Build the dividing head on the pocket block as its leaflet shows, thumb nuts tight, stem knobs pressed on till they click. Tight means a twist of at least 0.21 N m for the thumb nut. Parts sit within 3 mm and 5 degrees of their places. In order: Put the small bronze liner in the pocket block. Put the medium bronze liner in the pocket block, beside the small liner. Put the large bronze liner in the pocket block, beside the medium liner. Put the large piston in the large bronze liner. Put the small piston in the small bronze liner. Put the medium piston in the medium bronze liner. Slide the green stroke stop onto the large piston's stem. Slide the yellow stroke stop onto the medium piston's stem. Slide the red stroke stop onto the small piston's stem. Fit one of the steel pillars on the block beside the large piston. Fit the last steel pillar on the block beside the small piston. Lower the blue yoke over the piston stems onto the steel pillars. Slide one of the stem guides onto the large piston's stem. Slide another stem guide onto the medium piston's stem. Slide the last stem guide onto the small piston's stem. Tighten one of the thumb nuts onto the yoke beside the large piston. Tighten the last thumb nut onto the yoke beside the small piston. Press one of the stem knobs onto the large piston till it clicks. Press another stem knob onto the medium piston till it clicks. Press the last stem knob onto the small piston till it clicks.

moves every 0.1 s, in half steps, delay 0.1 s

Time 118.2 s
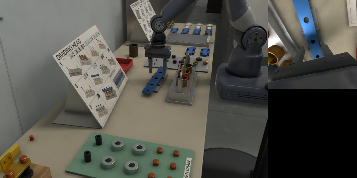C527 R522627541500600500406500534054e579504542

R496534495499502502500
R499530497
R502522501
R502510501500500500500
R502502501
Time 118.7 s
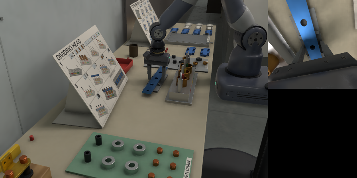C527 R521635541500600500406500535054e573508541

hold
R502498501500500500476
hold
hold
R502500501
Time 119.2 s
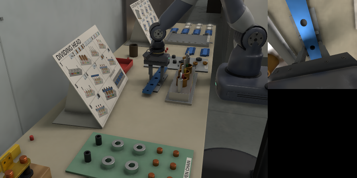C527 R521635540500600500406500535040e572508541

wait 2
R502496501
R502480501
R503460499
R513434494
R524414489500498500500
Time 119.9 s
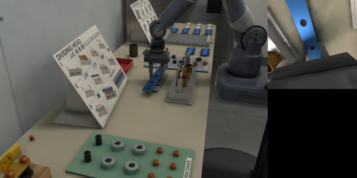C527 R522631540500600500407500535040e575506541

R541414482500496500500
R555422474500496500500
R564428468499496502500
R565434467500496500500
R559444472498496499500
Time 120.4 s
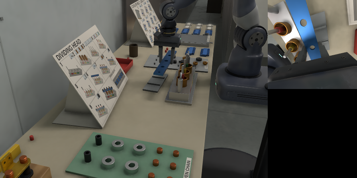C527 R533609534499600500405499533040e598495540

R546456478498496499500
R528480487
R513500494500498500500
hold
R502500501
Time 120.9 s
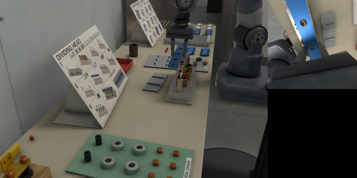C527 R544601529499600500405499530040e612492540

hold
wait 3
R519500496
R536504493
R536510493
R528518494
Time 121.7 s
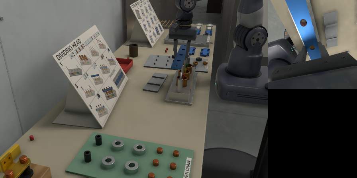C527 R548602528499600500405499530040e615492540

R514520497
R506518499
R502524501
R502532501
R500530500
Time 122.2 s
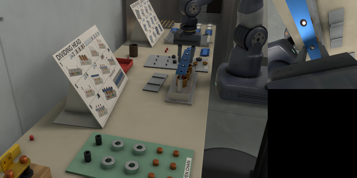C527 R551608527499600500404499530040e613492540

R500524500
R501510503
hold
R502500501
hold
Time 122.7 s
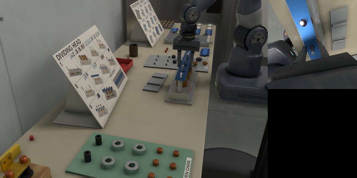C527 R551613527499600500404499530040e609493539

R502502501500500500510
R502502501500500500508
hold
hold
R500496500
R499478502
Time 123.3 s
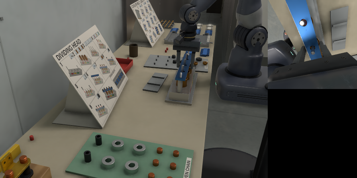C527 R551613527499600500404499530048e609493539

R501456503
R504430505500502500500
R508414513500506500500
R519432529500516500500
R529464546501526498500
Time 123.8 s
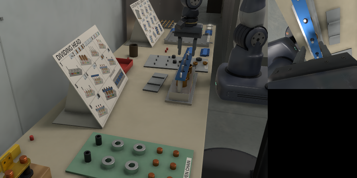C527 R552597529499600500406499533048e621491542

R536494558501532498500
R542514564500536500492
R543522565500536500500
R542524564501536498500
R542524564501536498500
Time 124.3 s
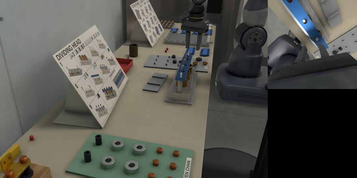C527 R563598546499600500421500561040e633492542

R542524564500536500500
R543524565500536500500
R542524567503538499500
R542524567503538499500
R542524567501536498500
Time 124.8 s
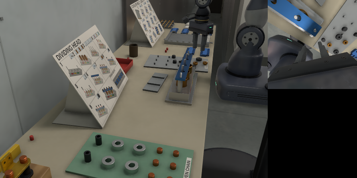C527 R575605564499600500447500585040e635492539

R541522565501536498500
R542524567501538498500
R541524565503536499500
R541528565503536499500
R534546557501530498500
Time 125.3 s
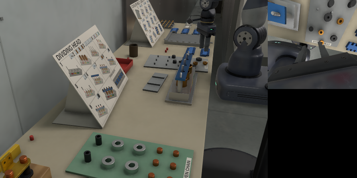C527 R586611582500600500480500598040e628491539

R526562544501524498500
R516558527501514498500
R508546510
R502526501
R500508500502500501500
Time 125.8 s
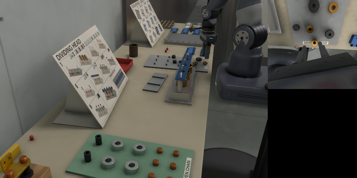C527 R591625590500600499495501600040e616493555

hold
hold
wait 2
R499500502
hold
hold
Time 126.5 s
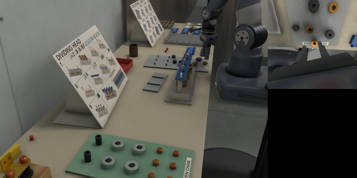C527 R591625590500600500495500600040e615493556

R500500500
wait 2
R506518506
R509534511
R508538510
R505534503
R501520498
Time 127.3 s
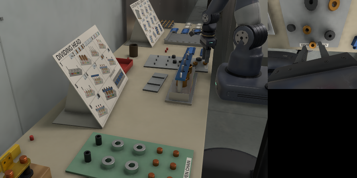C527 R592631592500600500495500600040e611495564

R500506500
hold
R500498500500500500476
hold
R500500500
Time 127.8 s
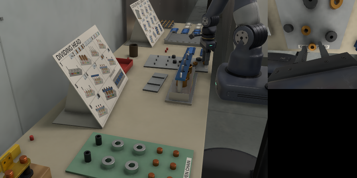C527 R593634592500600500495500600039e609496567

hold
hold
hold
R500498500500500500491
R500482500
R498462499
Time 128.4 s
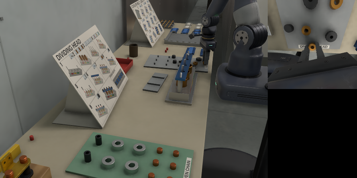C527 R593633592500600500495500600024e609496566

R496436492
R487418484
R475418469
R465424455
R456442444
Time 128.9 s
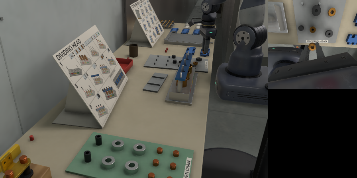C527 R588614586500600501495499600024e622491546

R448454434
R442464428
R439470429
R439472429
R439472429
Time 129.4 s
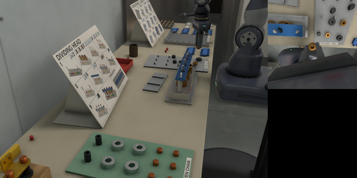C527 R573602567500600501495499600024e634492538

R441470427
R441472427
R447476436499500502500
R456482447
R472494467
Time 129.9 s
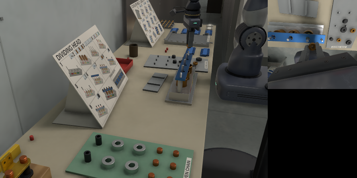C527 R558595548499600501495499600024e631491542

R486508486
hold
hold
hold
R506514502
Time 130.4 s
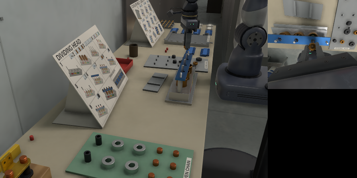C527 R555595545499600500495500600024e627491542

R508526503
R506526502
R503520502
R502522501
R502528501
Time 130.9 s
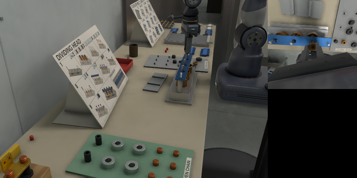C527 R556601545499600500495500600024e625491542

R500530500
R500528500
R502522501
R502518501
hold
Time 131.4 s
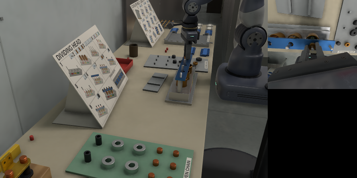C527 R557609545499600500495500600024e618492543

R500502500
hold
hold
R500500500500500500510
hold
hold
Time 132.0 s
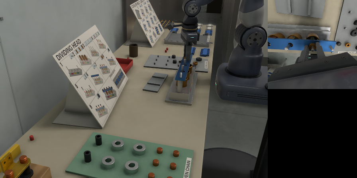C527 R556610545499600500495500600030e617492543

hold
R502488501
R502470501
R504454508
R509448518500498500500
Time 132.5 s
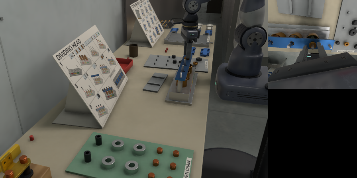C527 R557605545499600500495500600034e620491543

R519460539500496500500
R532490564500492500500
R541512583498490499507
R544520589499490497500
R546522590501490498500
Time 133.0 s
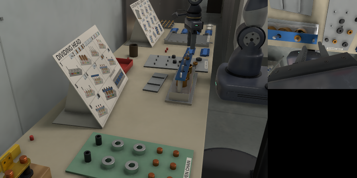C527 R564601561499600499489501599041e630491541

R547524591503490499500
R546530590503490499500
R543542586501490498500
R534560571501492498500
R524576550503494499500
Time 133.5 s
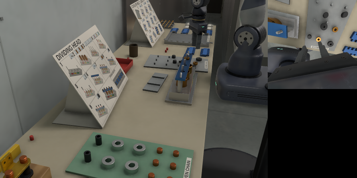C527 R576610585500600499480501598041e623491544

R516576530
R508558513
R502536504
R500516500
R501504498
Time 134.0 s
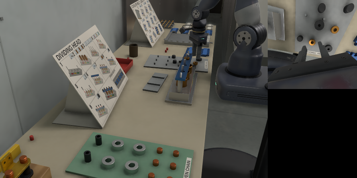C527 R579625591500600500478500598041e610494559

hold
hold
R500518500
R500534500
R500538500
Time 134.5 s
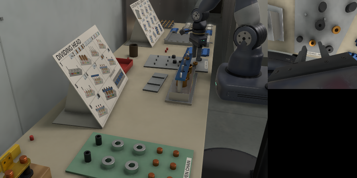C527 R579628590500600500478500598041e608495560

R500532500
R500520500
hold
hold
R503498499500500500476
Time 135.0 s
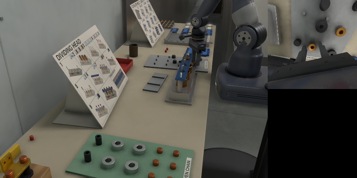C527 R579634590500600500478500598041e602498566

hold
R500500500
hold
R500498500
R500482500
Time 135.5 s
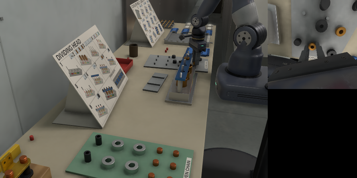C527 R579634590500600500478500598025e602497566

R501460498
R497434493
R493416486
R487410472
R482414459
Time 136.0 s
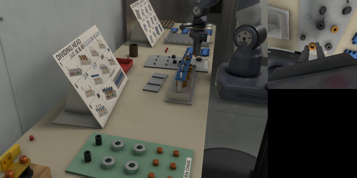C527 R578618588500600501478499598025e613493554

R474428445
R466438432
R463456422
R460468416
R459478413
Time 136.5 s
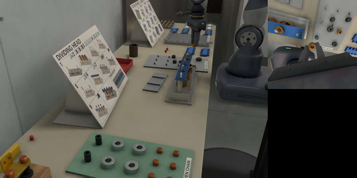C527 R569601570500600501478499598025e630491540

R459484413
R456486411
R454486410
R456486411499500502500
R458488412
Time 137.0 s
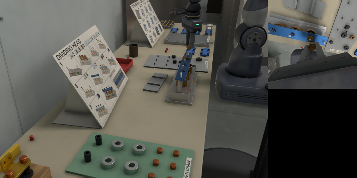C527 R558596545500600501478499598025e630491542

R464488421
R469492434
R478502457
R489510481
R496510495
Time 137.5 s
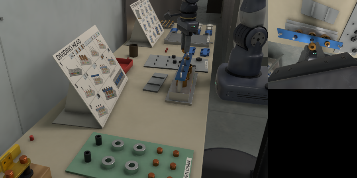C527 R550594527499600500478499598025e622491542

hold
hold
hold
R506514502
R511526502
R508528503
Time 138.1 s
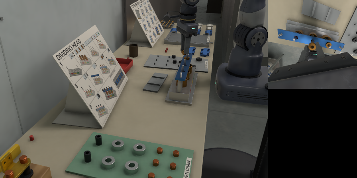C527 R550596527499600500478500598025e620491541

R503522502
R502522501
R502526501
R502530501
R502530501
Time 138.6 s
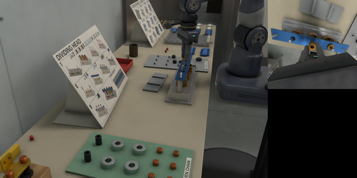C527 R551604527499600500478500598025e616492540

R500524500
R500516500
R502508501
hold
hold
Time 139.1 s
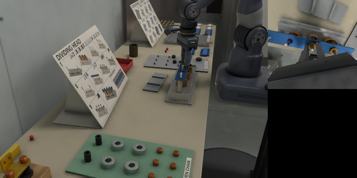C527 R551610527499600500478500597025e612492539

hold
hold
R501500503500500500510
R501500503500500500509
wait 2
R500490500
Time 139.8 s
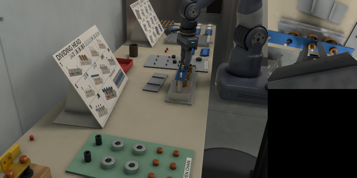C527 R551610527499600500478500598034e612492540

R500470500
R503452507500502500500
R503444517500508500500
R507454533500516500500
R512476554500526500500
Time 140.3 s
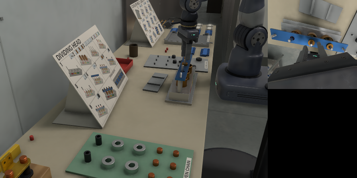C527 R551601529499600500480500598034e619491541

R515494568500532500507
R516500573500534500500
R516502573500536500500
R516502573501536498500
R517502576501536498500
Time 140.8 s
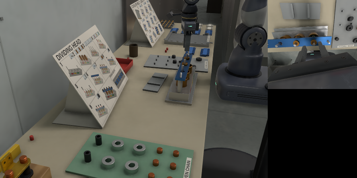C527 R555598546499600499510501600041e626491542

R517502576501536498500
R516502573503534499500
R514502572503534499500
R515502575500536500500
R515502575500536500500
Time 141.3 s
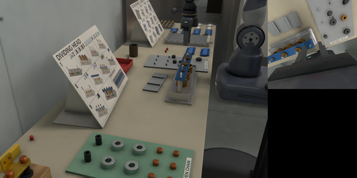C527 R559598567500600500542500591041e625491542

R515502575503536499500
R515502575503536499500
R515502575501534498500
R514502577501534498500
R514510572501534498500
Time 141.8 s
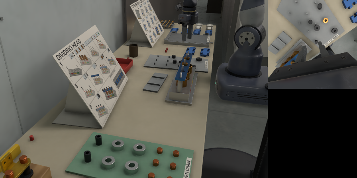C527 R564599588500600500571500571041e620492546

R516520573502536501500
R514538569502534501500
R512562561501530498500
R509578547501522498500
R507584529502514501500
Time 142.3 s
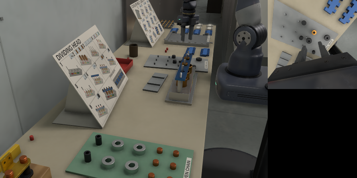C527 R568607607500600499589500545041e611494559

R503576514502506501500
R501556506
R501534498
hold
hold
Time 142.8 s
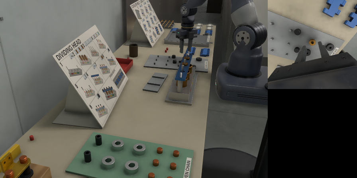C527 R568625611500600500592500539041e601499571

hold
R502500501
R500510500
R500526500
R500538500
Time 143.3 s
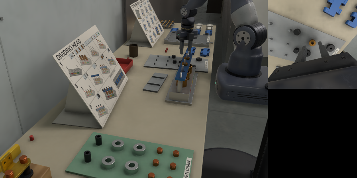C527 R568627611500600500592500539041e601500572

R500538500
R501526498
R501510498
hold
hold
